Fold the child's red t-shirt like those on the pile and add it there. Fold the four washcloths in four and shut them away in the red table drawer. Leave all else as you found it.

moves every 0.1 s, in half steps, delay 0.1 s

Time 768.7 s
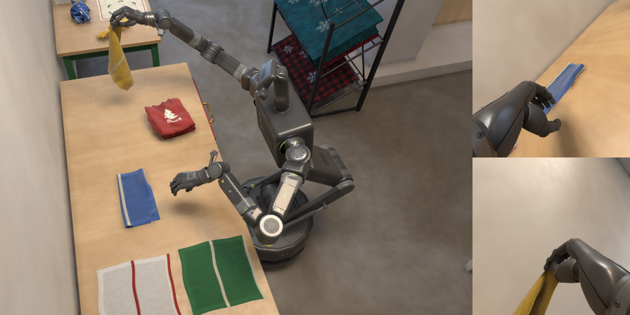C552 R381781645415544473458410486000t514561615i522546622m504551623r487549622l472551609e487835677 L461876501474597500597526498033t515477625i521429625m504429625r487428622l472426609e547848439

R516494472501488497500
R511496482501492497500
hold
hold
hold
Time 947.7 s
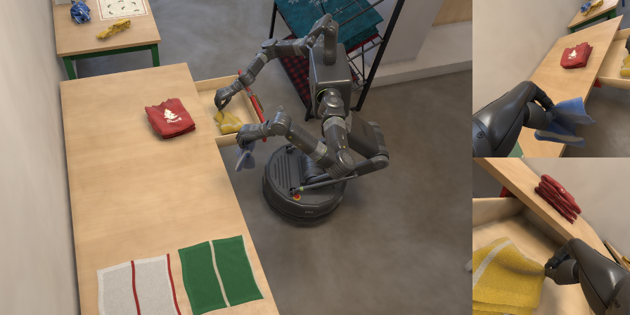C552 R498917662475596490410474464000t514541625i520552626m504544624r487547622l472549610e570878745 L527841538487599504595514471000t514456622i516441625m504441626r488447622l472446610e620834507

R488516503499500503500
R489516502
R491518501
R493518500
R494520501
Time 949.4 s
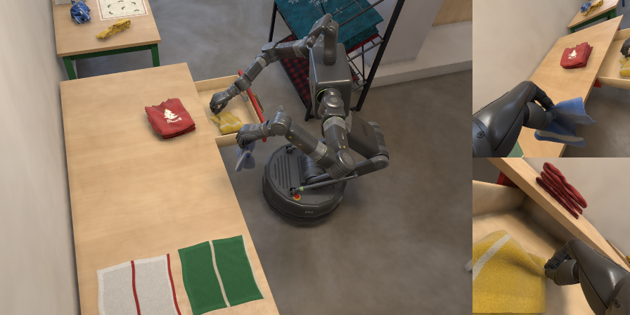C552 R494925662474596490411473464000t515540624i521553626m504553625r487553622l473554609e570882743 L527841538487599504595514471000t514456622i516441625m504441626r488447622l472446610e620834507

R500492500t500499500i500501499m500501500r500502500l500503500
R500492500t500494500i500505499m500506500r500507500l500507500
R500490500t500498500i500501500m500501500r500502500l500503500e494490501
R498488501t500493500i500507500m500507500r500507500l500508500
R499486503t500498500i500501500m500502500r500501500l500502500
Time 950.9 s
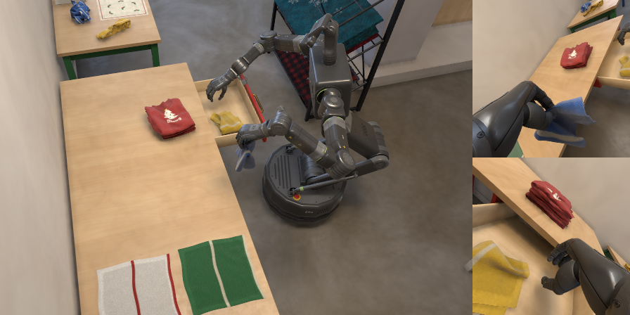C552 R493902669481598491413479456035t515522625i521572626m504572626r487573622l472574609e567865752 L527841538487599505595514471000t514456622i516441625m504441626r488447622l472446610e620834507

R491436552500492500500t500496500i500504500m500504500r500504500l500504500
R491434556499494498500t500499500i500501500m500501500r500501500l500501500
R488432563499494498500t500497500i500502500m500502500r500502500l500502500
R487430565500494500500
R486430571500492500500i500501500m500501500r500501500l500502500
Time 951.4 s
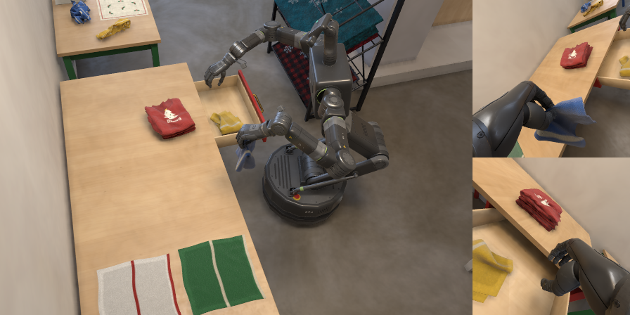C552 R490886683482598490415480451043t515518625i521576626m504576626r487576622l472578609e570854760 L527841538487599504595514471000t514456622i516441625m504441626r488447622l472446610e620833507

R487432570500492500500
R492452549
hold
hold
hold
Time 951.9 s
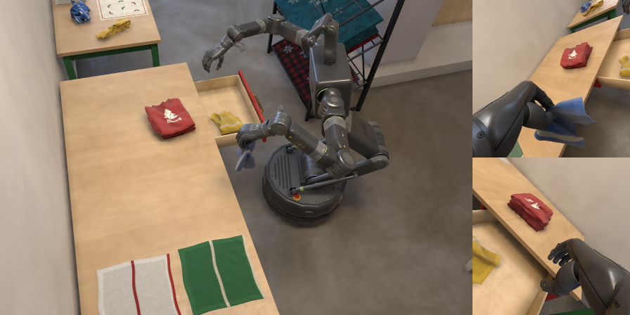C552 R488876694483598489418479447044t515517625i521576626m504576626r487577622l472580609e573849763 L527841538487599504595514471000t514456622i516441625m504441626r488447622l472446610e620833507

hold
hold
hold
hold
hold
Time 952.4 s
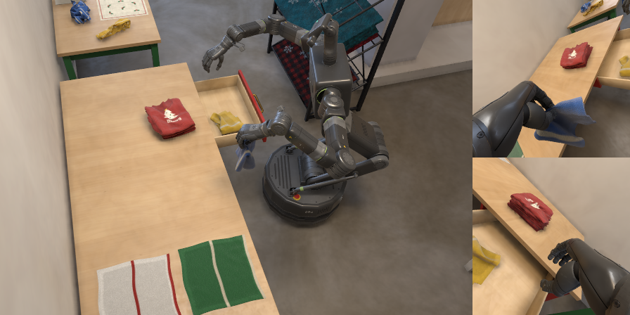C552 R488876694483598489418479447044t515517625i521576626m504576626r487577622l472580609e573849763 L527841538487599504595514471000t514456622i516441625m504441626r488447622l472446610e620833507

hold
hold
hold
hold
hold
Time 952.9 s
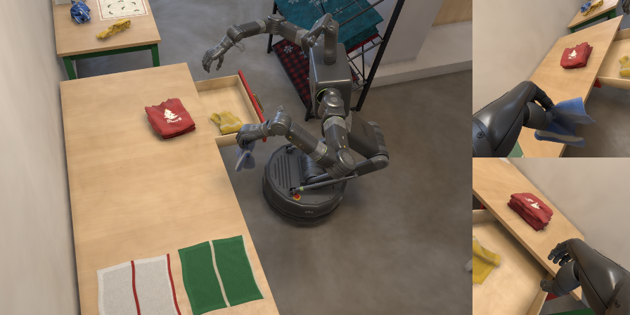C552 R488876694483598489418479447044t515517625i521576626m504576626r487577622l472580609e573849763 L527841538487599504595514471000t514456622i516441625m504441626r488447622l472446610e620833507

hold
hold
hold
hold
hold
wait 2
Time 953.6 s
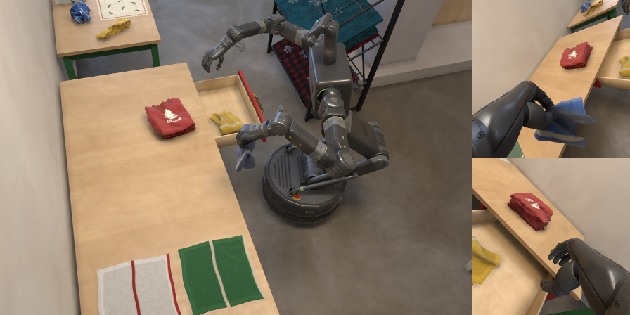C552 R488876694483598489418479447044t515517625i521576626m504576626r487577622l472580609e573849763 L527841538487599504595514471000t514456622i516441625m504441626r488447622l472446610e620833507

hold
L500508512499496498500
L499522522498490497500
L498540536499482494500
L497552543499476491500
L496558544498472489500
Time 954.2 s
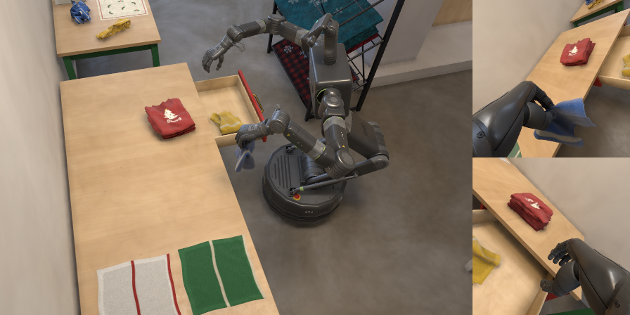C552 R488876694483598489418479447044t515517625i521576626m504576626r487577622l472580609e573849763 L526848544491600503598510481000t514456622i516441625m504441626r488447622l472446610e619834507

L495558542498472489500
L494556541498472489500t506470483
L494556538498474489500
L492558535499474487500
L490558531501476486500r500502499
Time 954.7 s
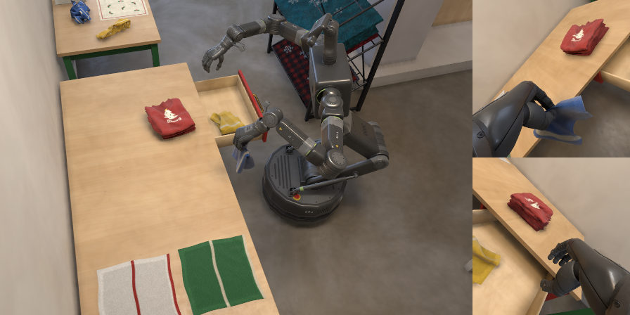C552 R488876694483598489418479447044t515517625i521576626m504576626r487577622l472580609e573849763 L525861552499600500600501501000t514456622i516441625m504441626r488447622l472446610e612834507

L489560529503476485500
L491560528502476483500
L492560526503478482500e451506512
L493554520503478482500
L493544511503480485500
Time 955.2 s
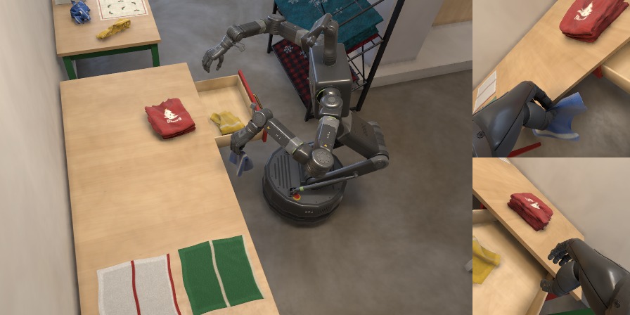C552 R488876694483598489418480447044t515517625i521576626m504576626r487577622l472580609e573849763 L522877559513599504597486521000t514456622i516441625m504442626r487448622l472446610e600837510

L494536506503484485500
L487530498503490485500
L478524494504496486500
L466520490505500488500
L458518487505500488500
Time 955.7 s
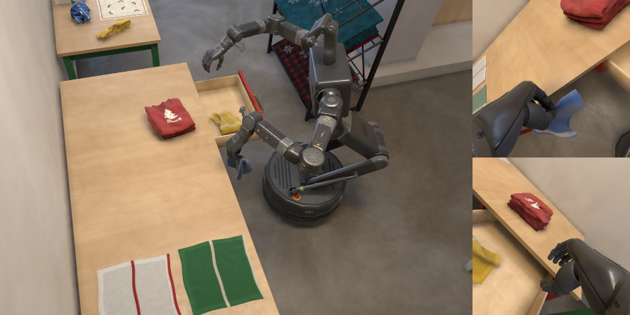C552 R488876694483598489418479447044t515517625i521576626m504576626r487577622l472580609e573850763 L518886559526596509592472529000t514456622i516441625m504442626r487448622l472446610e591839513

L454516485505500488500
L452514486503500489500
L454510485503500489500
L457508486502500492500
L460506486500500493500
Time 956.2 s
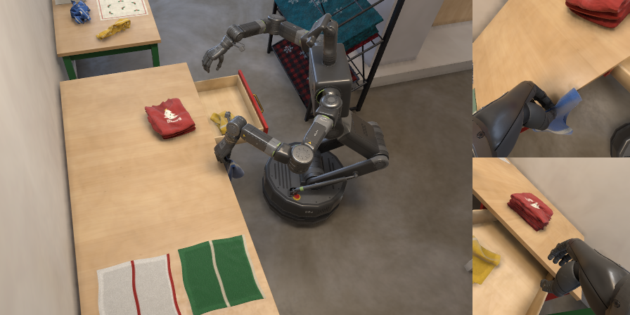C552 R488876694483598489418479447044t515517625i521576626m504576626r487577622l472580609e573850763 L507889555536593512588462528000t514456622i516441625m504442626r487448622l472446610e581841519

L461506488501500495500
L461506488501500495500
L460504486502500496500
L460504486502500496500
L460502486501500497500e463494528
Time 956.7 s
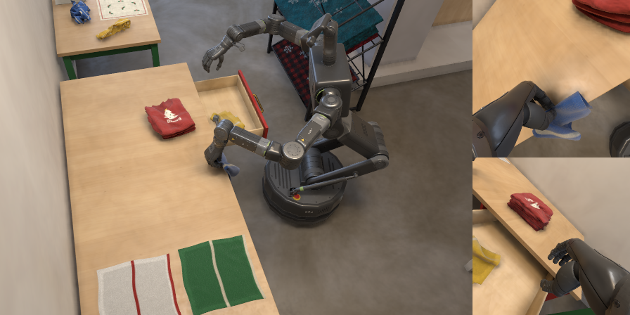C552 R488876694483598489418479447044t515517625i521576626m504576626r487577622l472580609e573850763 L497891552541590513586457527000t514456622i516441625m504442626r487448622l472446610e572842524

L461504488500500496500
L461504488
L463506489
L465504488500500500500
L465504488
